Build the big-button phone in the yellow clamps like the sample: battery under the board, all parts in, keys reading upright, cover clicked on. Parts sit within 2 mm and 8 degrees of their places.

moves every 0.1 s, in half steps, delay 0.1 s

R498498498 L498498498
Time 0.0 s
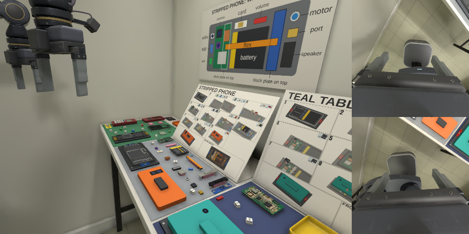C515 R435508350500600500589500454110e438448272 L374515404500600500589500454110e312447356

B503500496
B512500487
B524500473
B537500459
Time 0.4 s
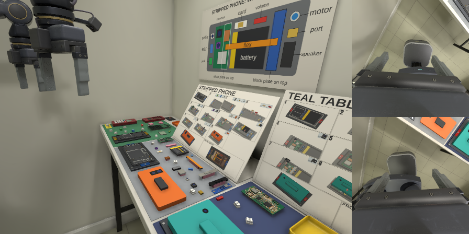C515 R439508350500600500587500451110e439448273 L379515407500600500587500451110e317447362

R504502504 L504502504 B547499447
B556498437
B563497429
B567497424
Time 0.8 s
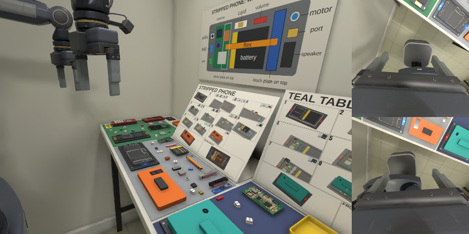C515 R456508355500600500579500439110e443448277 L405515419500600500579500439110e333447380

B570496420
B569496422
B564497428
B560498432
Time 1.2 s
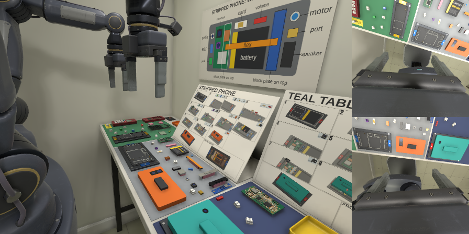C515 R486508356500600500562500421110e455448284 L452515431500600500562500421110e376447412

B551499443
B542499453
B531499465
B518500479
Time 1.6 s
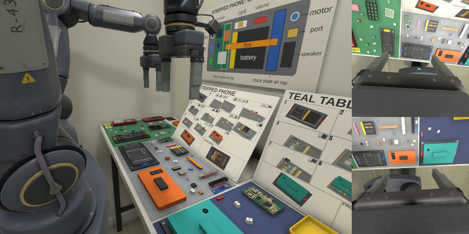C515 R501508354500600500551500414110e460448285 L477515432500600500551500414110e397447423

hold
hold
hold
hold
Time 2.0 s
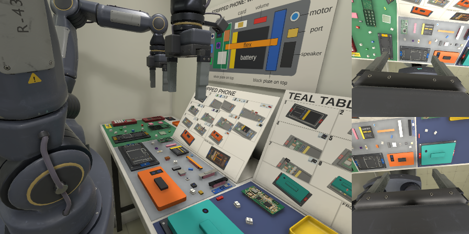C515 R503508352500600500549500413110e462448286 L481515432500600500549500413110e404447425

hold
hold
hold
L503510512502512496460
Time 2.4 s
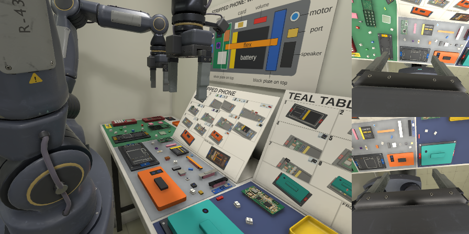C515 R503508353500600500549500413110e462448286 L482515432500600500549500413110e404447425

L512524525503528492460
L522542546505552488460
L531556562504570482500
L538568573502584478500
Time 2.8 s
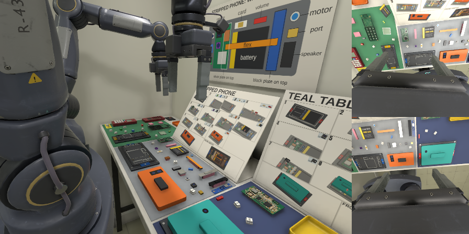C515 R503508353500600500549500413110e462448286 L485522439506600501524500403104e405448427

L540572575500588476460
L541576579498586476468
L541578581496576480500
L541580583497548486500
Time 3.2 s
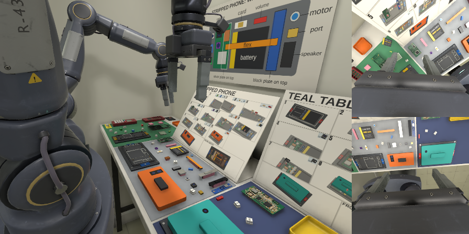C515 R503508353500600500549500413110e462448286 L493537454520598492465499406059e411452434

L541582585499522492500
L537584583500508496500
L534584577
L525590558
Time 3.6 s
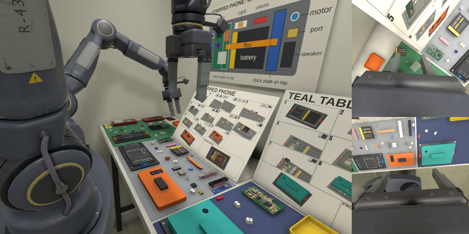C515 R503508353500600500549500413110e462448286 L502557474523596487450500414051e426466450

L517592535502498500500
L507576515
L502550504
L498522500
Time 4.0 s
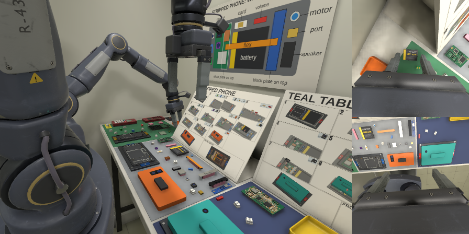C515 R503508353500600500549500413110e462448286 L505571479523597487450500413051e431474455

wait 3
L500498498
hold
L500498496
hold
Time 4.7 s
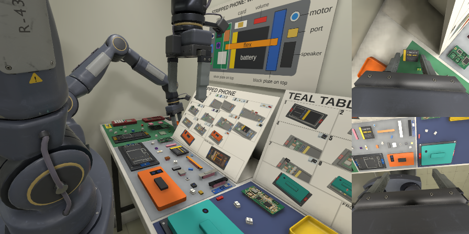C515 R503508353500600500549500413110e462448286 L505573479523597487450500413051e432475455

hold
hold
L498506498
L500514496
L500520496
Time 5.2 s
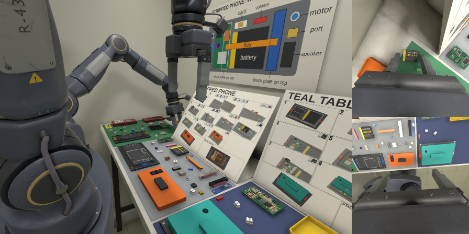C515 R503508353500600500549500413110e462448286 L505574478523597488450500413051e432475455

L500518498500498500500
L498512498
L498504498
hold
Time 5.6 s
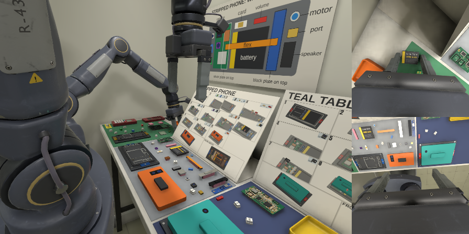C515 R503508353500600500549500413110e462448286 L505578478523597488451500413051e433477456

L500498500500500500489
hold
hold
L498498498
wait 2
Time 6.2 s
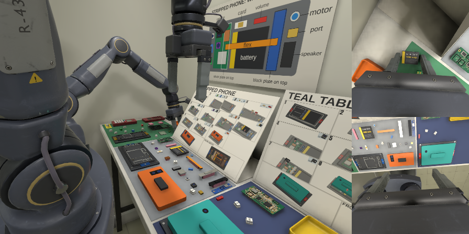C515 R503508353500600500549500413110e462448286 L505578478523597487451500413051e434477456

hold
hold
hold
L498498498500500500496
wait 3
L498478498
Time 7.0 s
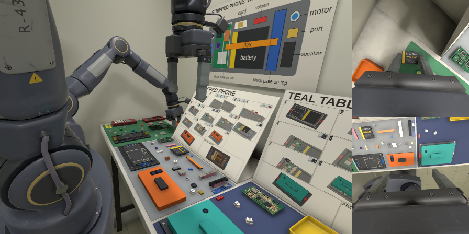C515 R503508353500600500549500413110e462448286 L505578478523597487451500413043e433477456

L492458497500498500500
L460446483500482500500
L423452470500464500500
L394468459500452500500
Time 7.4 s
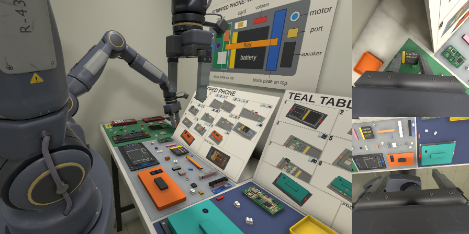C515 R503508353500600500549500413110e462448286 L500570476524597489458500409043e430472453

L378486452500444500500
L371500448500442500500
L371500448498442500500
L369500449498442502500
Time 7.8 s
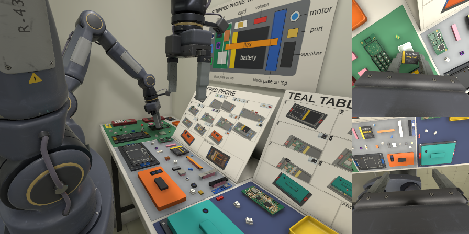C515 R503508353500600500549500413110e462448286 L476567466527596500496501400043e413457442

L369500451498442502500
L376502452500444502500
L388504457500448502500
L421514468500464500500
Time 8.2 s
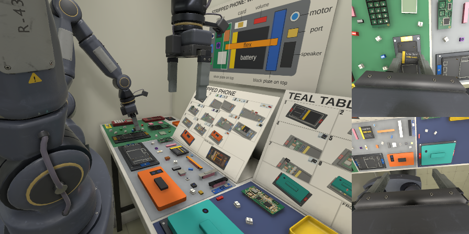C515 R503508353500600500549500413110e462448286 L450568456525596510536500407043e396449430

L456522482500480500500
L481518494498492502500
hold
hold
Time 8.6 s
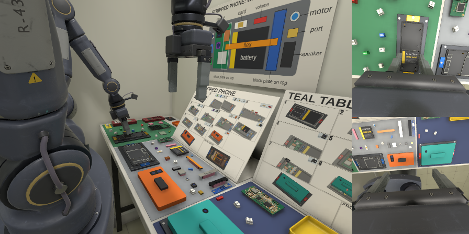C515 R503508353500600500549500413110e462448286 L442571453523597512549499413043e391448427

L498498498
hold
hold
L500506500502500500500
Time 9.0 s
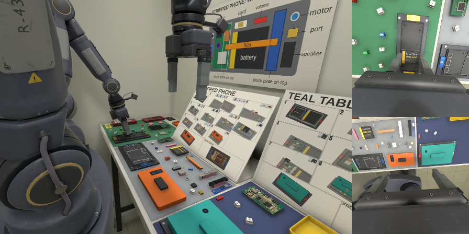C515 R503508353500600500549500413110e462448286 L441571453523597512549500413043e391448427

L500512500
L500514500
L498512500
L498508498
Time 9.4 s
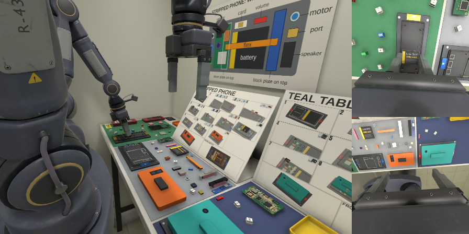C515 R503508353500600500549500413110e462448286 L442573453523597513549500413043e394448428

hold
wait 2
L498498500500500500510
L498498500500500500506
hold
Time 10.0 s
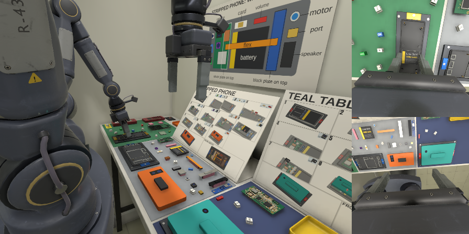C515 R503508353500600500549500413110e462448286 L442574453523597513549500413043e396448429

L500498498
hold
hold
hold
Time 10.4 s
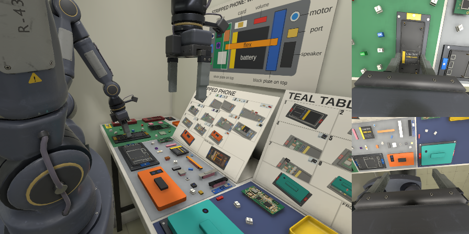C515 R503508353500600500549500413110e462448286 L442574453522597513549500413049e396448429

hold
hold
hold
L498500500
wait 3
L500480500
L505464508500500500510
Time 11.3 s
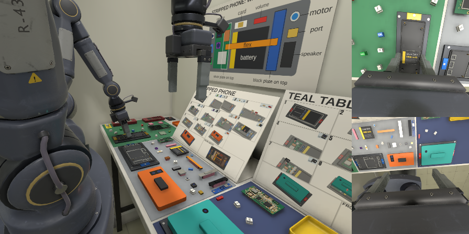C515 R503508353500600500549500413110e462448286 L442574453523597513549500413049e396448429

L529466536497500506500
L557482563493500513500
L579492584491500515500
L586498591491500515500
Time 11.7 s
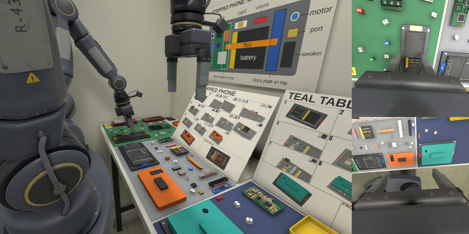C515 R503508353500600500549500413110e462448286 L447569460518598511548500413055e397449429

L584500591491500515500
L586500593491500515500
L579502588493500515500
L573506582495500512500
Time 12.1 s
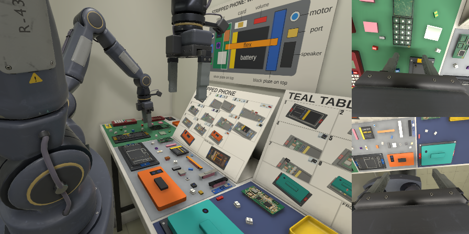C515 R503508353500600500549500413110e462448286 L467569481506600503549499413059e421459443

L549516556497500508500
L527522530498500504500
L507518511
hold
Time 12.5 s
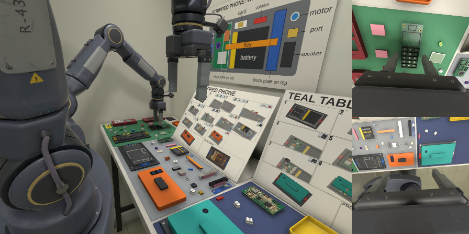C515 R503508353500600500549500413110e462448286 L475572491500600499548500412059e429467448

hold
hold
L500506498
L500516498500498500500
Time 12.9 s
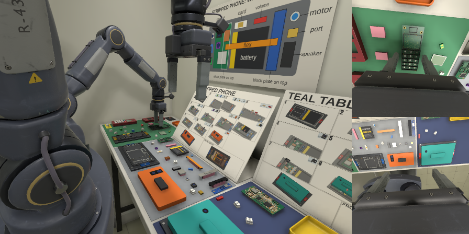C515 R503508353500600500549500413110e462448286 L476573492500600500548500412059e430467448

L498522498
L498520500
hold
hold
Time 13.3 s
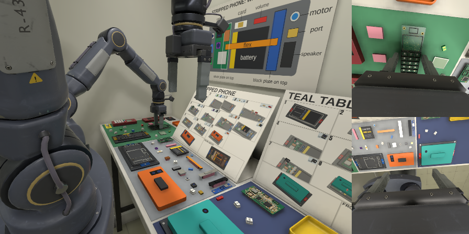C515 R503508353500600500549500413110e462448286 L476577492500600500549500413059e432469450

hold
L498498498500500500487
hold
hold
hold
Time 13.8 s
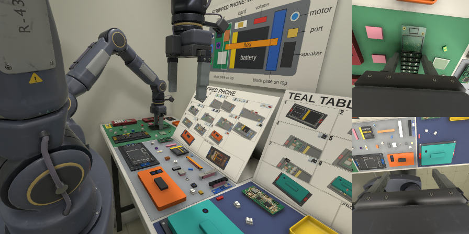C515 R503508353500600500549500413110e462448286 L476577492500600500549500413051e432469450

hold
L500500498502500500493
L500500498502500500504
hold
hold
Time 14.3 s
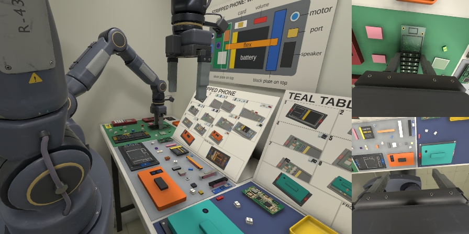C515 R503508353500600500549500413110e462448286 L476577491500600500549500413051e432469449

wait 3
L498482498
L494464495
L474452472
L451456444
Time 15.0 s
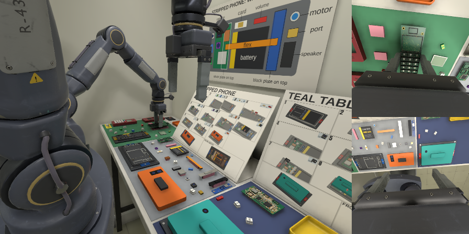C515 R503508353500600500549500413110e462448286 L475573491500600501549500413051e430467448

L431472419
L422488408
L416498405
L416500405
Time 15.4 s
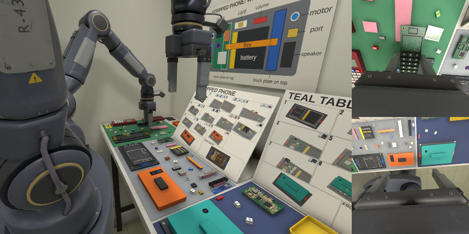C515 R503508353500600500549500413110e462448286 L459569472501600501549501413051e415454438

L420502410
L429504420
L451512444
L473518468
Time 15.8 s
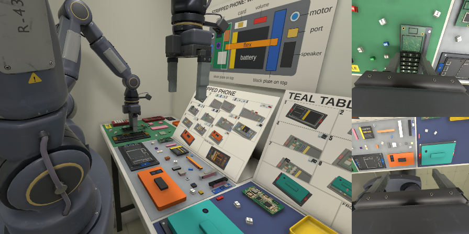C515 R503508353500600500549500413110e462448286 L446569457500600501549501413051e405450432

L489514487
hold
hold
hold
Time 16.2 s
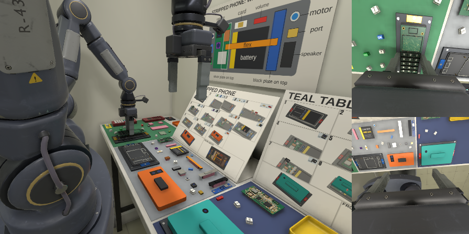C515 R503508353500600500549500413110e462448286 L444572454500600501549500413051e404450431

L498504500
L498510498
L498512498
L500510498
hold
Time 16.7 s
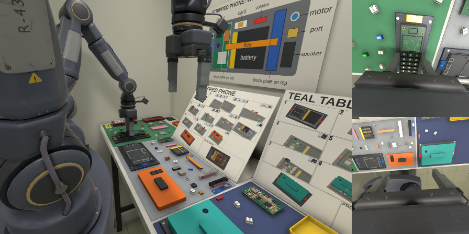C515 R503508353500600500549500413110e462448286 L444574454500600501549500413051e406450432

hold
hold
L498500498500500500510
L498500498498500500506
hold
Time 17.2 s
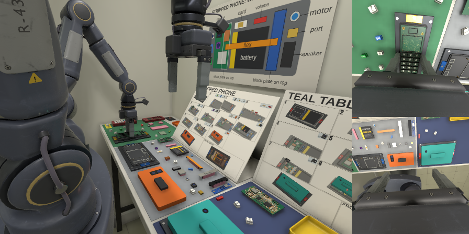C515 R503508353500600500549500413110e462448286 L444574454500600501549500413051e406450433

hold
hold
hold
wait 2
L498482500
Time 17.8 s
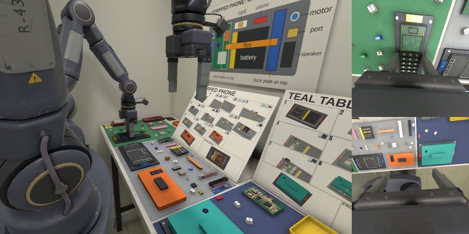C515 R503508353500600500549500413110e462448286 L444575454500600500549500413057e407451433

L501466508502500500466
L513466539
L528480574500500500500
L538490601
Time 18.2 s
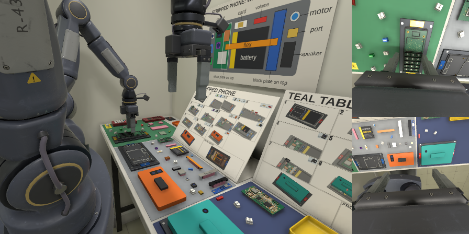C515 R503508353500600500549500413110e462448286 L446569459500600500549500413051e403450432

L539496611
L540498617
L539500613
L539506607
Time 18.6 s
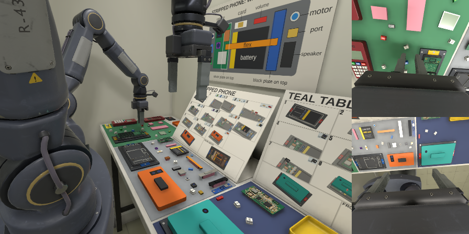C515 R503508353500600500549500413110e462448286 L454569482500600499549500413023e413455440

L534512594
L521522558
L508526527
L502518506
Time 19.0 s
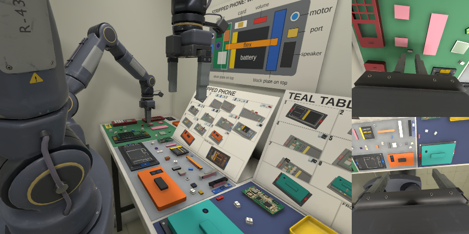C515 R503508353500600500549500413110e462448286 L460573499500600499549500413023e422466451

L500506500
hold
hold
L500506498
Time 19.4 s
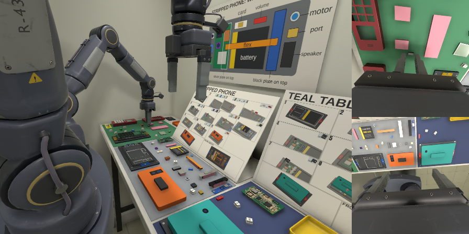C515 R503508353500600500549500413110e462448286 L460574499500600500549500413023e423466451

L502516498
L500520498
L500518498
hold
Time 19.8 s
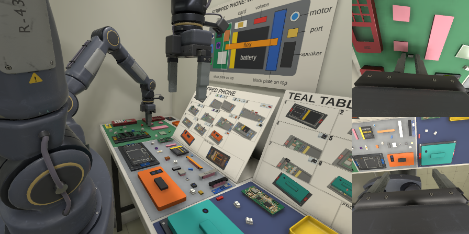C515 R503508353500600500549500413110e462448286 L460577499500600500549500413023e424467452

L500502498
hold
L498498498500502500489
hold
L498498498500500500500
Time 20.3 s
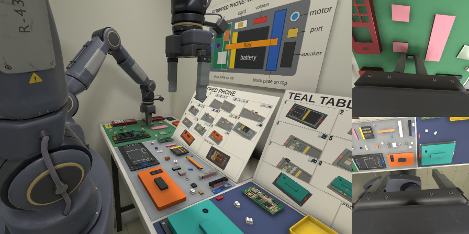C515 R503508353500600500549500413110e462448286 L460578499500600500548500413023e424468452

hold
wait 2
L500498500500500500496
hold
hold
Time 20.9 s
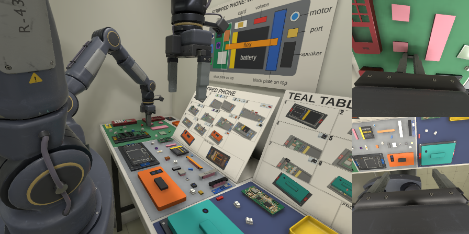C515 R503508353500600500549500413110e462448286 L460578499500600500549500413015e424468452

hold
L498480496
L499462490
L497444462
L494444430
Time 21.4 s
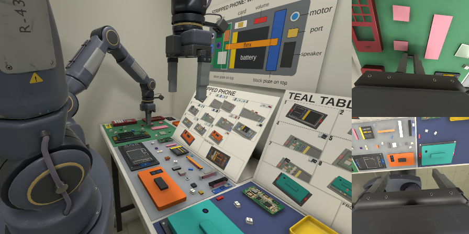C515 R503508353500600500549500413110e462448286 L460575499500600500549500413015e423466451

L492462398
L488484379
L487500373
L490504384
